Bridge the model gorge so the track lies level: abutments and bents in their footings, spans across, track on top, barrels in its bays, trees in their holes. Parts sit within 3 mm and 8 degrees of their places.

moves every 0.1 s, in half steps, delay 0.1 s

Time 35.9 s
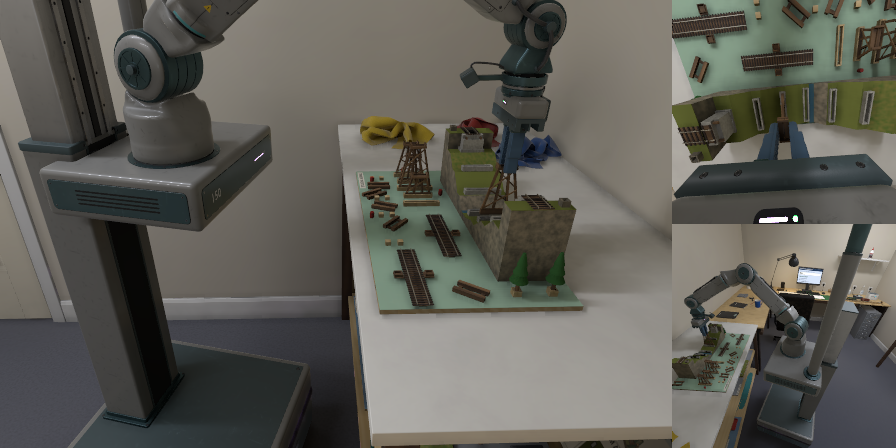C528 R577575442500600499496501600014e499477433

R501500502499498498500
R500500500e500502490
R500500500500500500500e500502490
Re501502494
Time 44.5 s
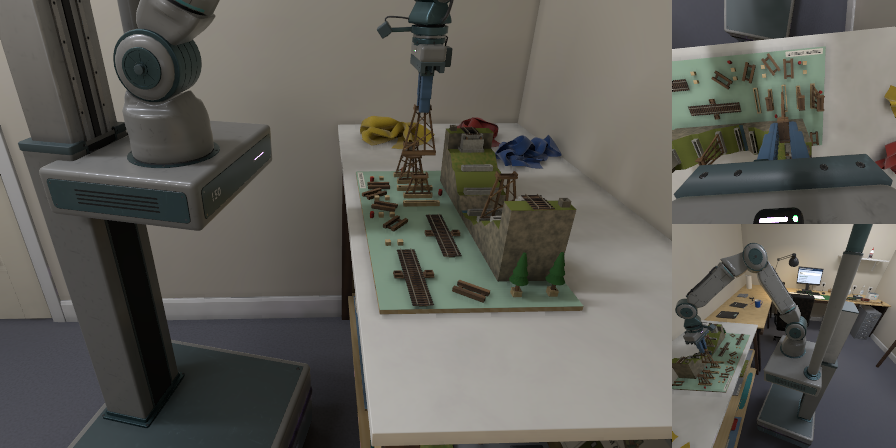C528 R549560490501600500496500600014e483457454

R575500411
R580514399e542542450
R580530399
R577556402
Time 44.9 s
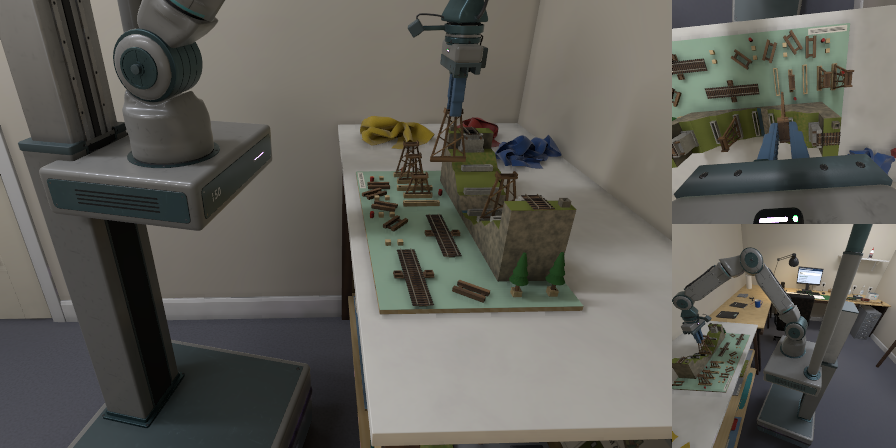C528 R563561472500600500496500600014e491465444

R569570413
R549562437
R529540463
R511516486
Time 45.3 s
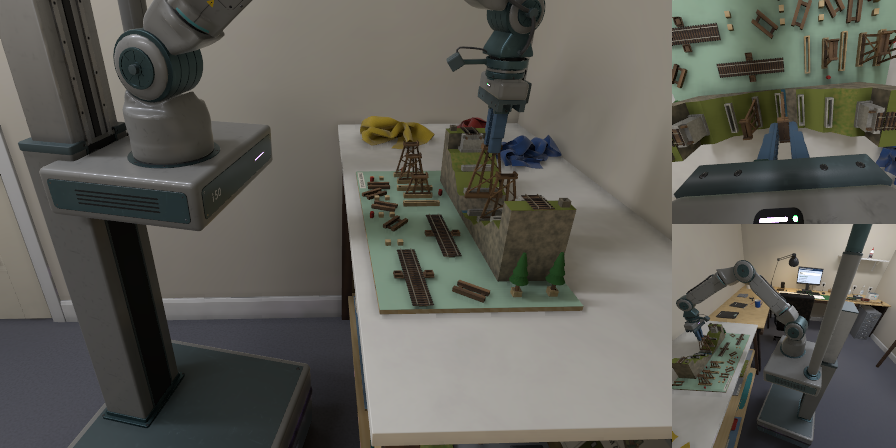C528 R576574456500600500496500600014e500476439

hold
R501500502
hold
R500500500500500500496
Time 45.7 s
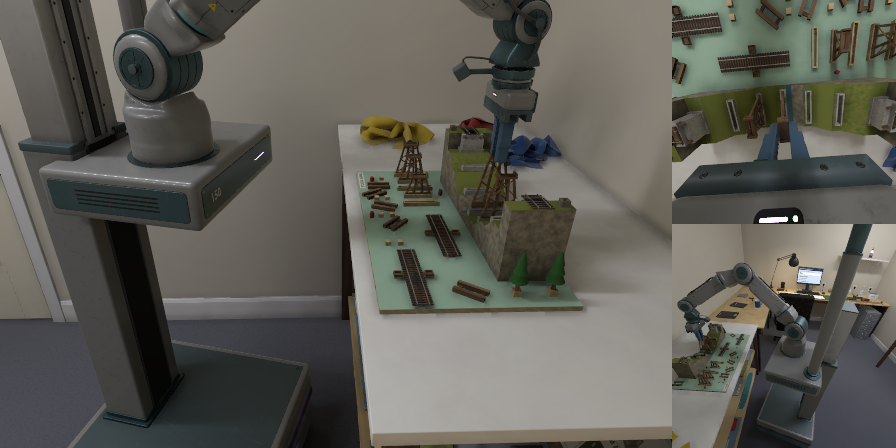C528 R577575455500600499496501600014e500476439

R499502498500500500509
R499504498
R500510500
R500516500
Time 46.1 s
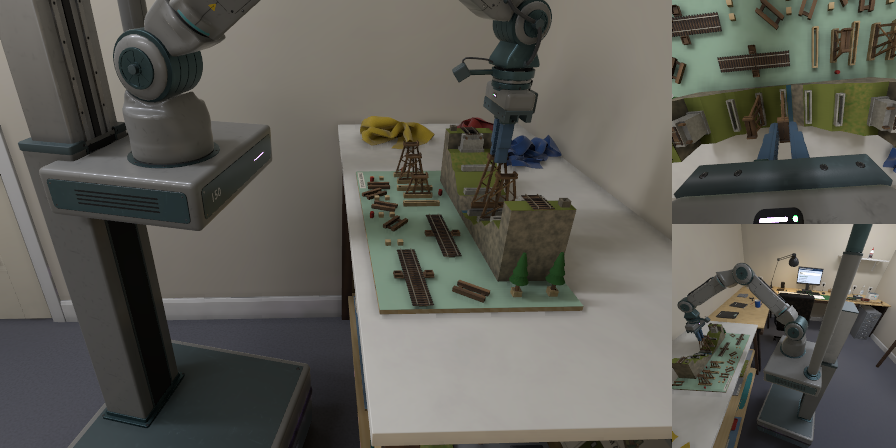C528 R577575455500600499496501600014e500477439

R498518501
R498516501502498499509
hold
R500504500500500500500
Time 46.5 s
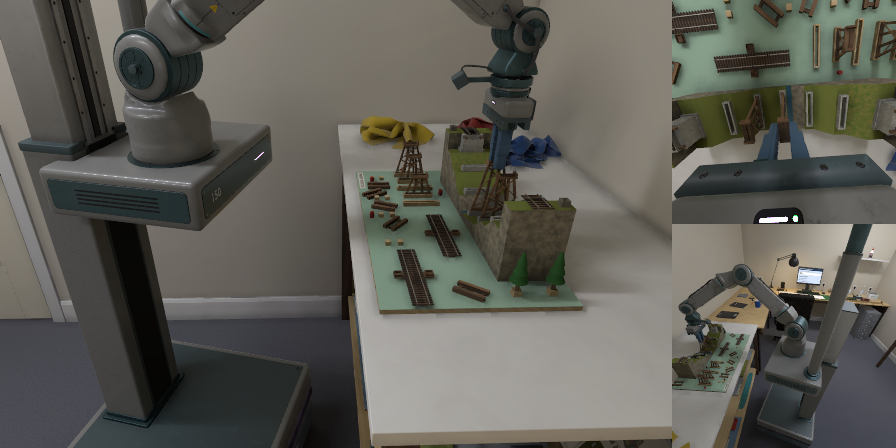C528 R577579455501600500495500600014e501478438

hold
R500500500500500500514
R500500500500500500504
R500500500500500500497
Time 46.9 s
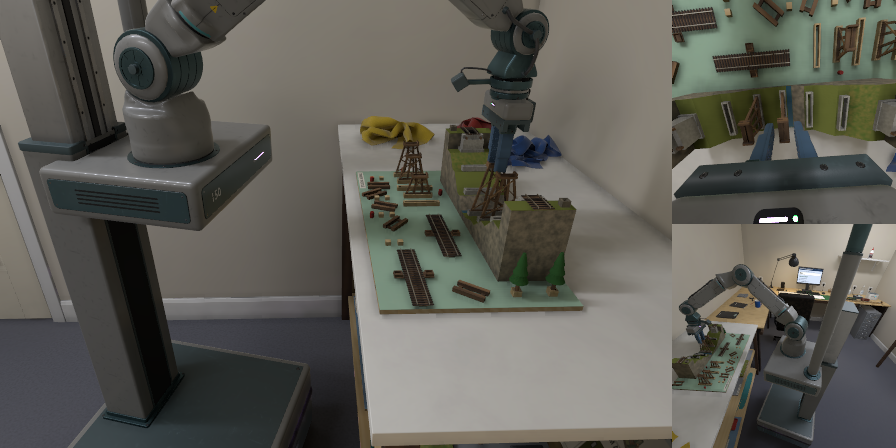C528 R577579455501600500495500600028e501478438

hold
R500500500500500500497
hold
hold
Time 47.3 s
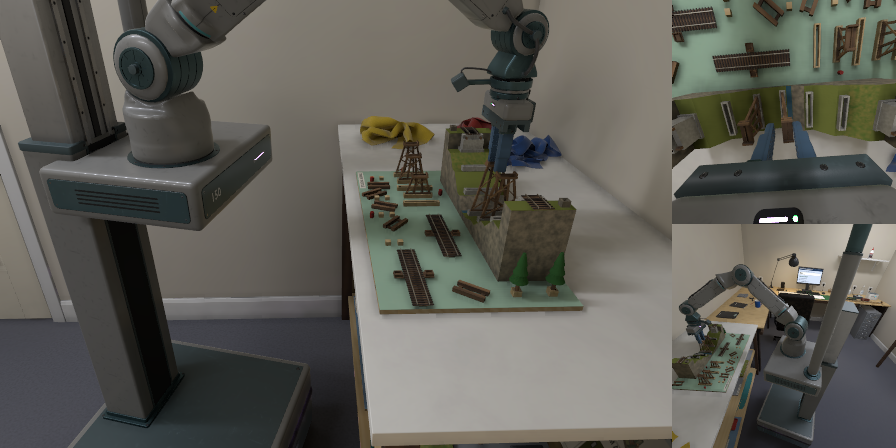C528 R577579455501600500495500600022e501478439

R500500500500500500497
hold
R500500500500500500497
hold
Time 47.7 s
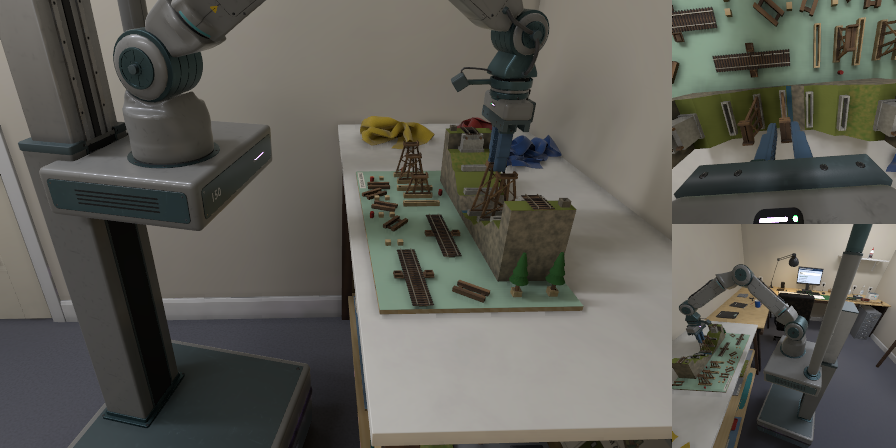C528 R577579455501600500495500600016e501478439

hold
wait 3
R500500500500500500505
hold
R500500500500500500497
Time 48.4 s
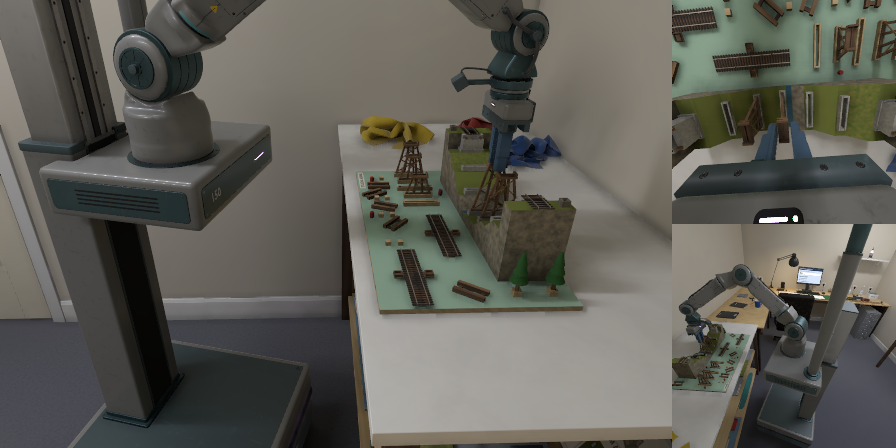C528 R577579455501600500495500600021e501478439

hold
hold
hold
hold
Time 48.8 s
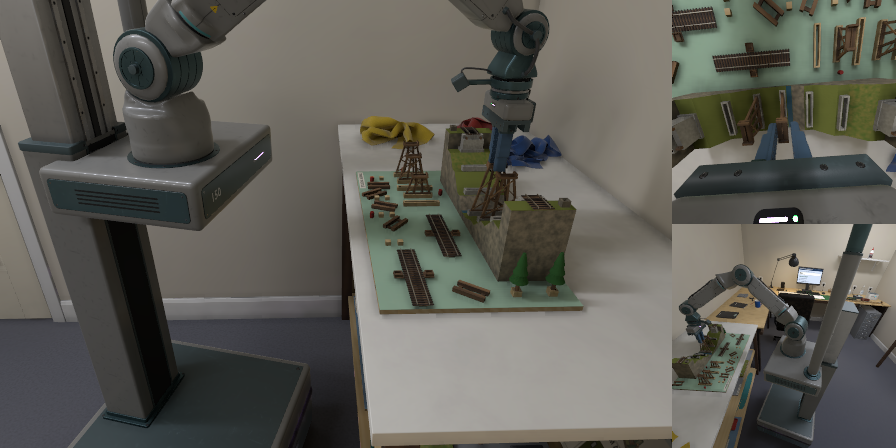C528 R577579455501600500495500600018e501478439

hold
hold
hold
hold
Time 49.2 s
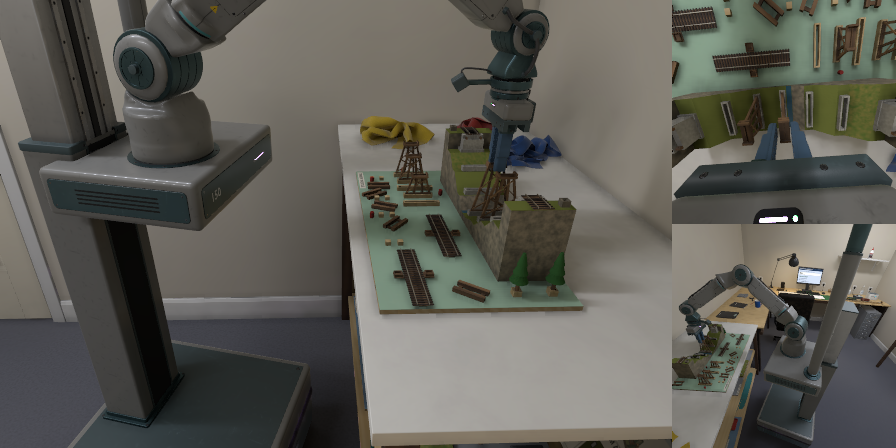C528 R577579455501600500495500600018e501478439

hold
hold
hold
hold
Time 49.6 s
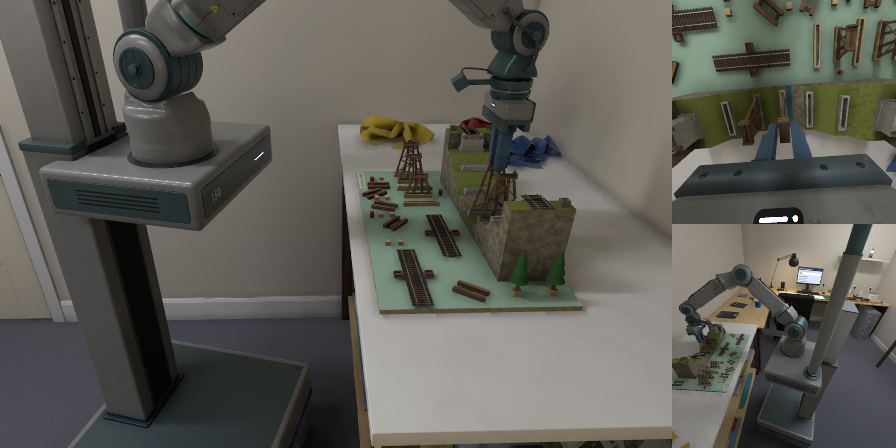C528 R577579455501600500495500600018e501478439

hold
hold
hold
hold
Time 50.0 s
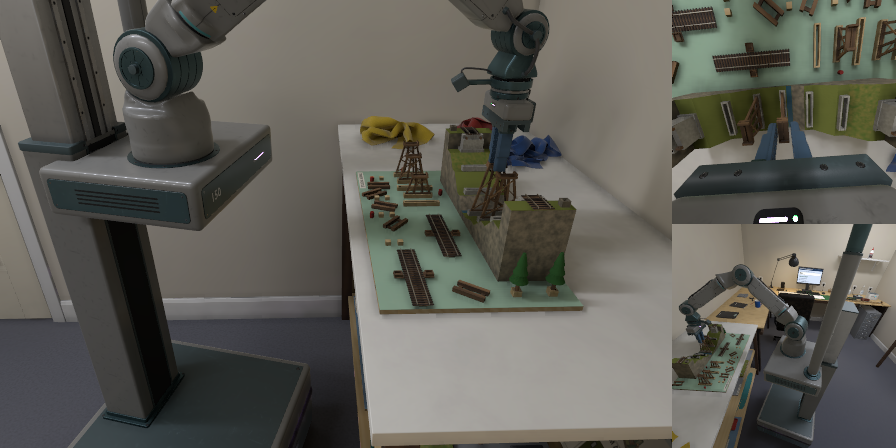C528 R577579455501600500495500600018e501478439

hold
hold
hold
hold
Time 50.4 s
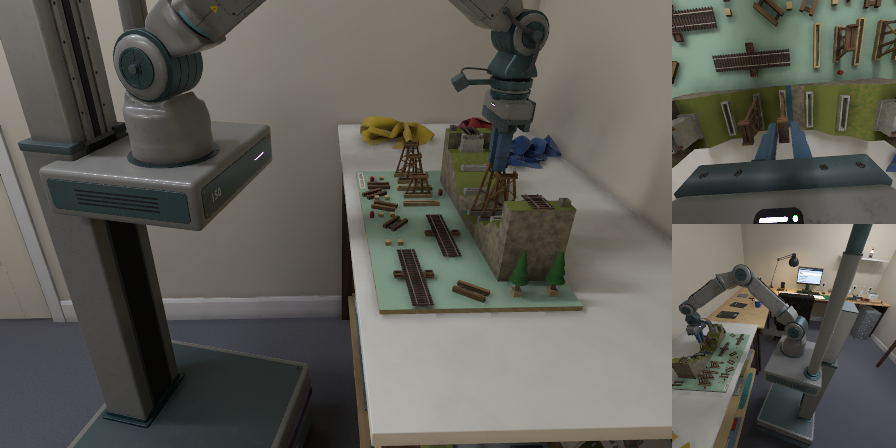C528 R577579455501600500495500600018e501478439

hold
hold
hold
hold
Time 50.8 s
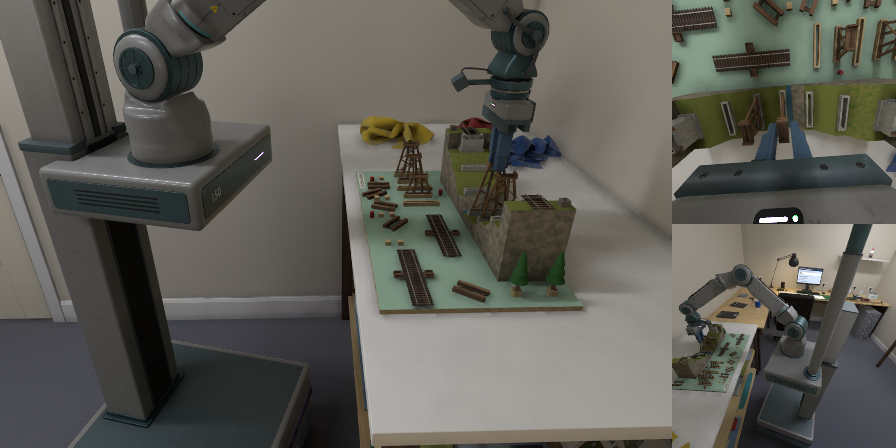C528 R577579455501600500495500600018e501478439

hold
hold
R499498498500500500494
hold
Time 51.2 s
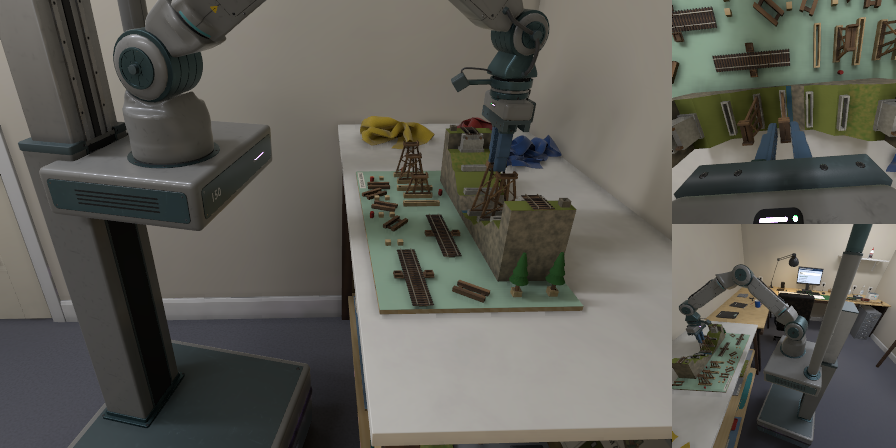C528 R577579455501600500495500600018e501478439

R500500500
R500500500500500500504
hold
R500500500500500500507
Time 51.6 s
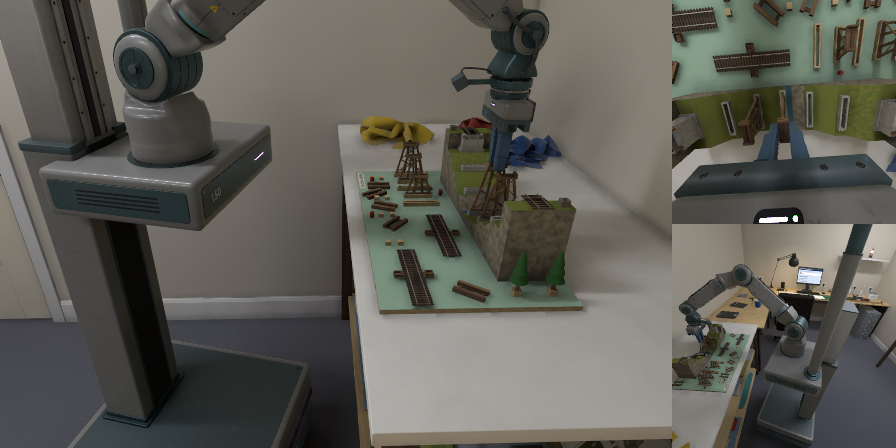C528 R577579455501600499495501600014e501478439

hold
hold
R500498500
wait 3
R500500500500500500509
R500502500
hold
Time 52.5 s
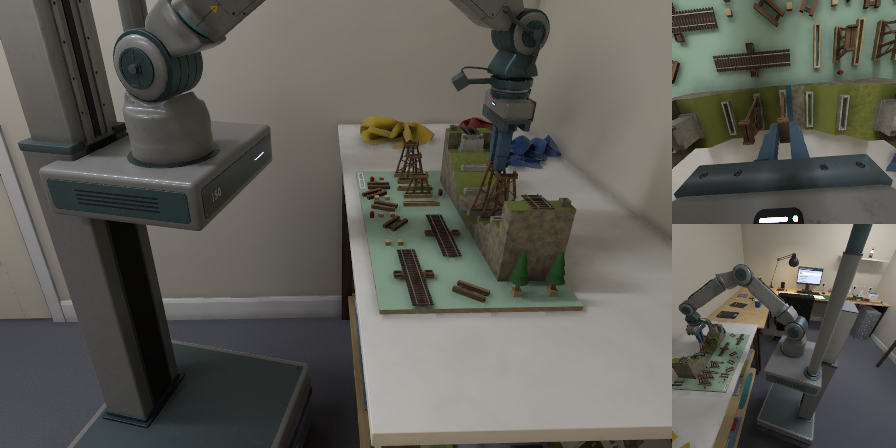C528 R577579455501600499495501600014e501478439

R500500500500500500515
R500500500500500500504
R499500498500500500497
hold
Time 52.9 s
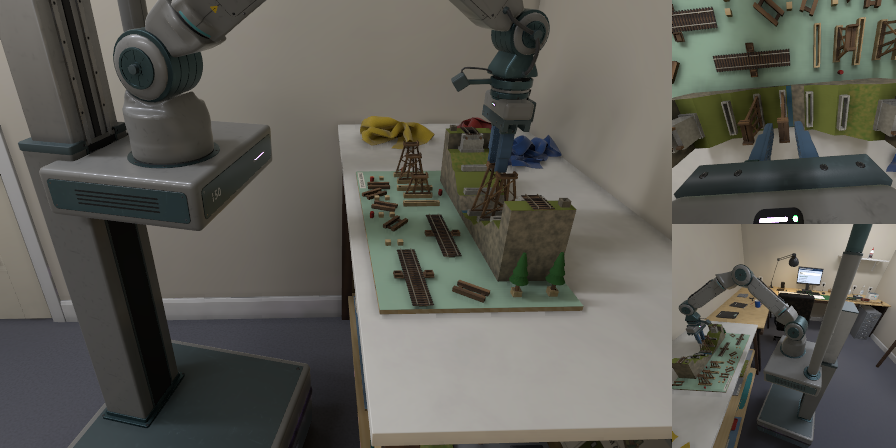C528 R577579455501600499495501600018e501478439

R500500500500500500497
hold
R500500500500500500497
hold
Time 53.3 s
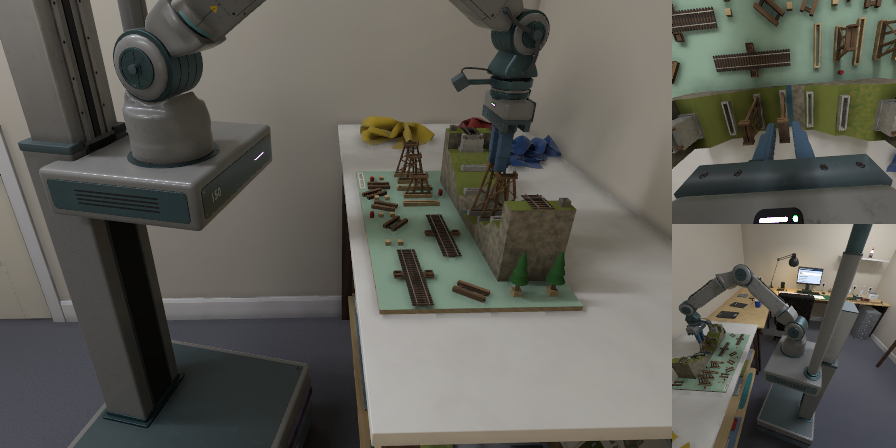C528 R577579455501600499495501600020e501478439

R500500500500500500497
hold
hold
hold
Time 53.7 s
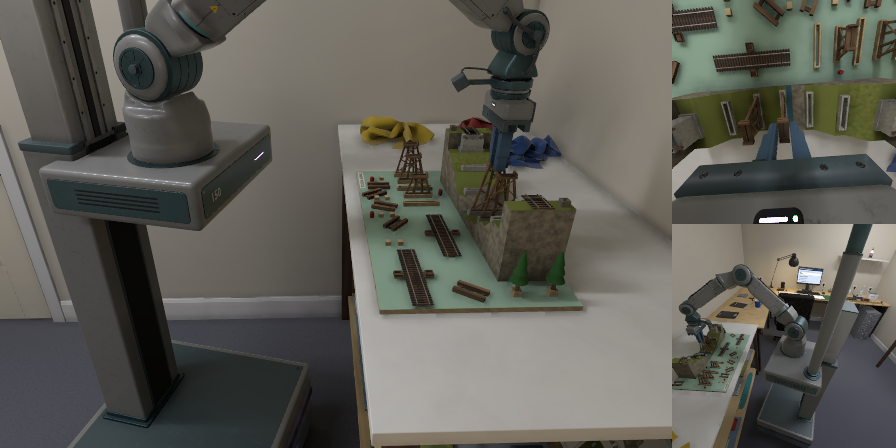C528 R577579455501600499495501600017e502478439

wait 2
R499500498500500500505
hold
R500498500502500499497
hold
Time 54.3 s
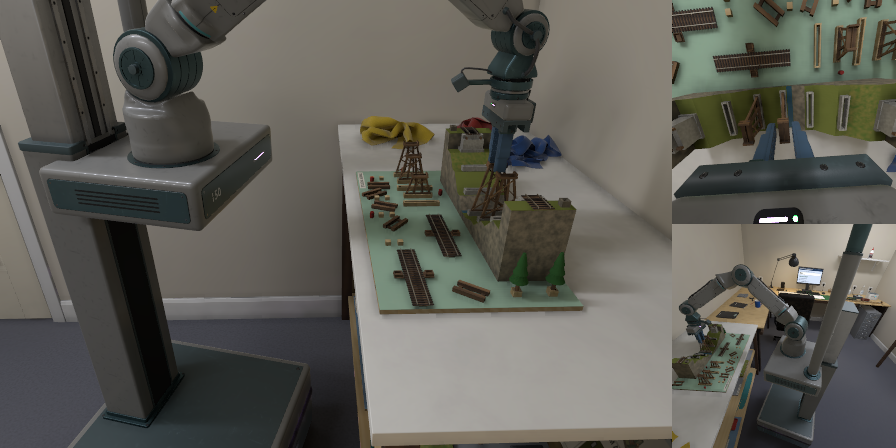C528 R577579455501600499495501600022e501478438

R500500500500500500500
hold
hold
hold
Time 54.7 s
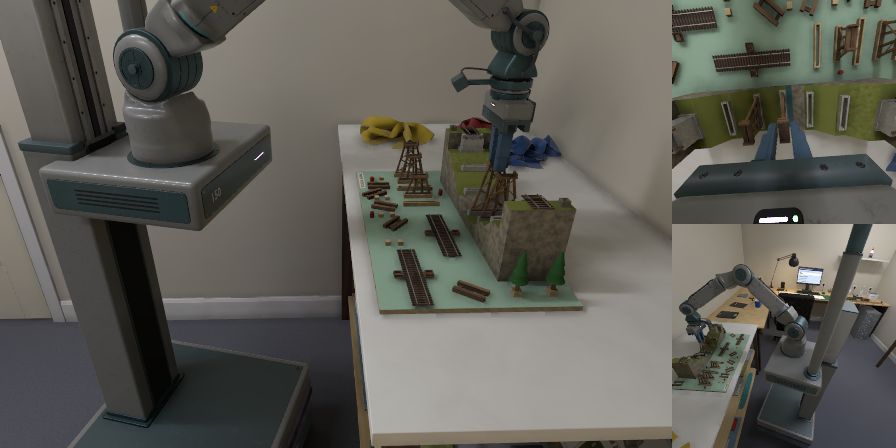C528 R577579455501600500495500600019e501478439

R500500500500500500513
hold
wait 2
R500498500
R500488500
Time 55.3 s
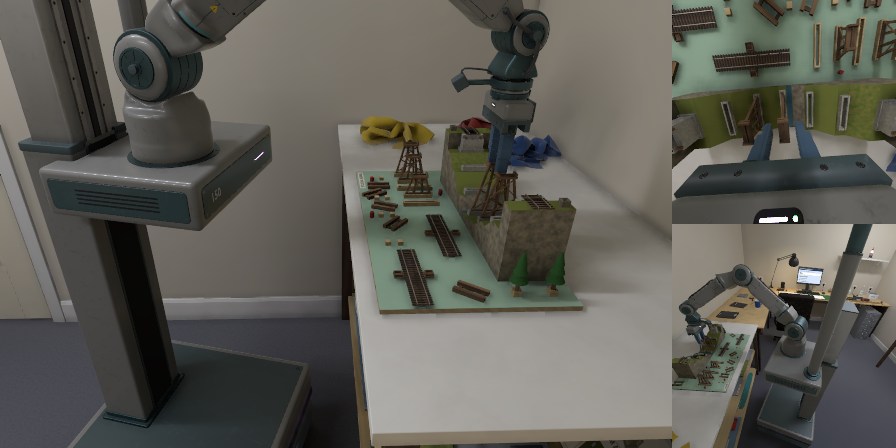C528 R577579455501600500495500600032e501478439

R498478501
R494470505
R484472513
R465480533
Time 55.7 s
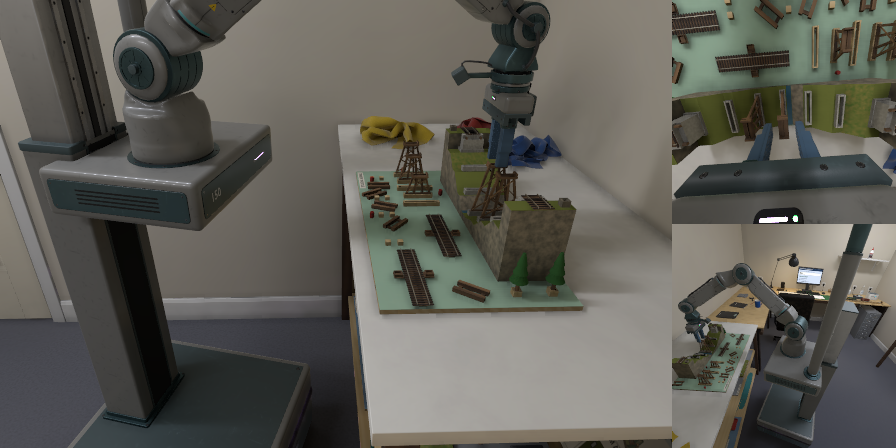C528 R576575456501600500495500600032e499475439

R440494556500500500497
R418518577500500500507
R406544584500500500514e480470532
R407566583
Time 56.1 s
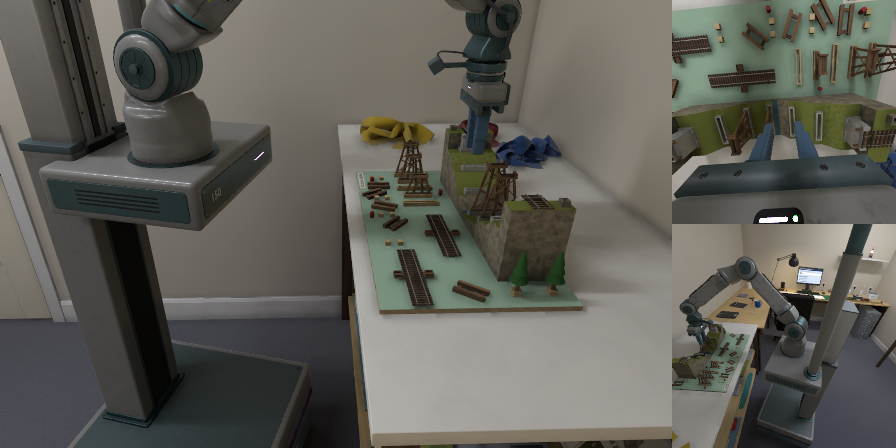C528 R563576468501600500495500600042e494467445

R417576575500500500486
R437562556
R461538534
R484516513
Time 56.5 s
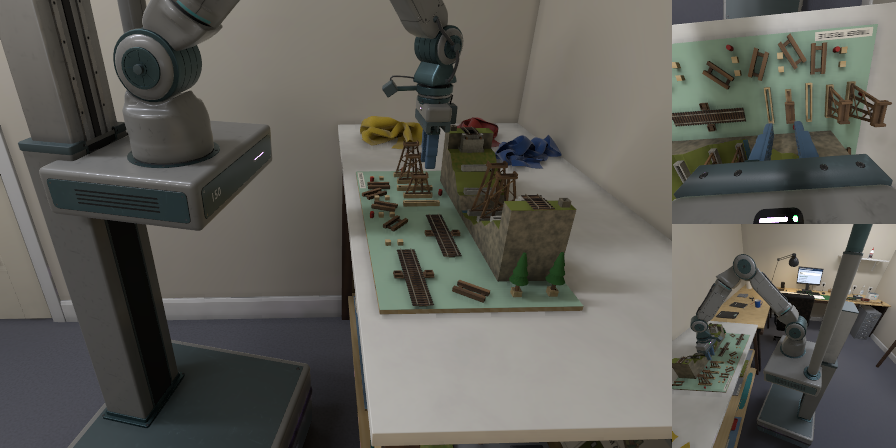C528 R548589482501600499495501600029e495467453

R494506502
hold
hold
hold
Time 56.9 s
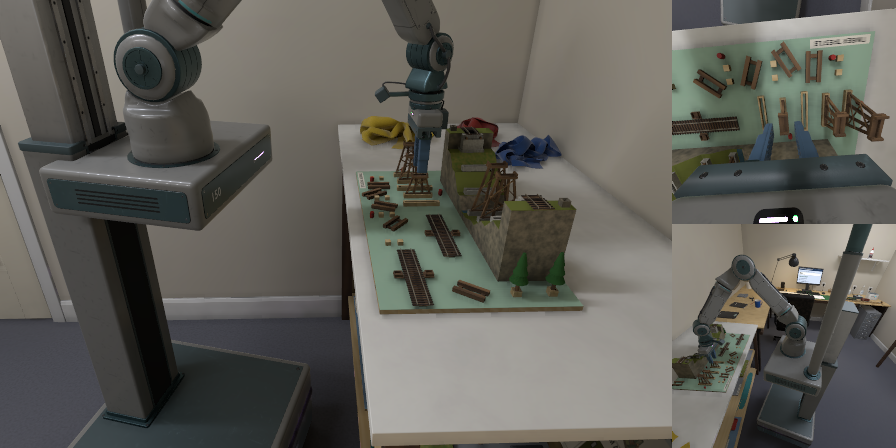C528 R547590483501600500495500600029e495467453

hold
hold
R503500500
hold
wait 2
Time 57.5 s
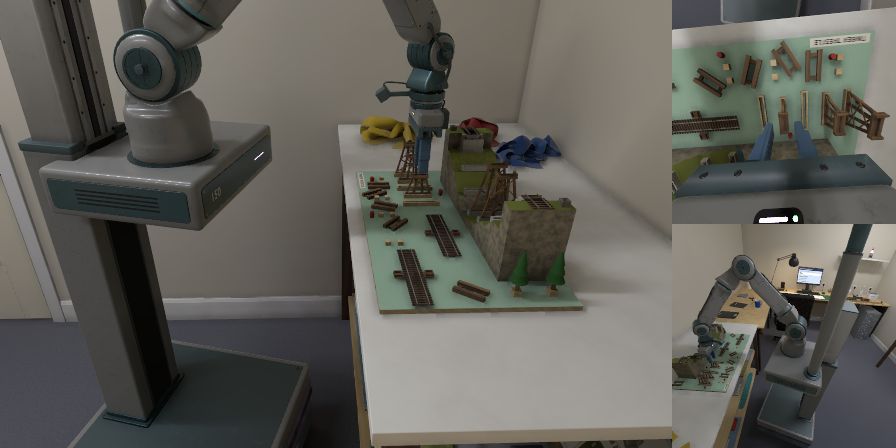C528 R547590483501600500495500600029e495467453

hold
R500504500
R500514500
R500524500
R500524500
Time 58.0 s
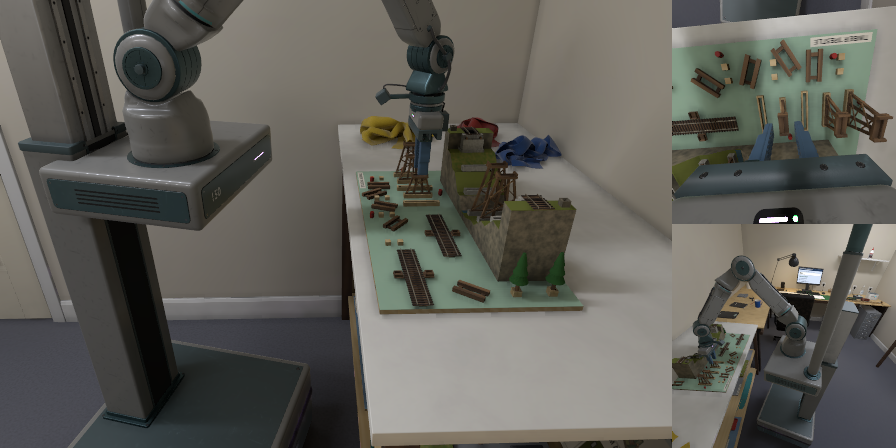C528 R547593483501600500495500600029e496469453

R499518498
R499510498
hold
hold
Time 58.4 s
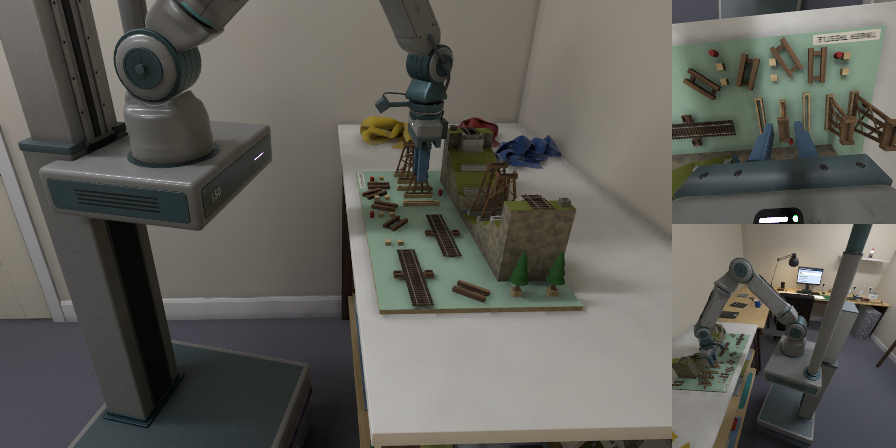C528 R547596483501600500495500600029e498470454

R500500500500500500483
hold
hold
hold
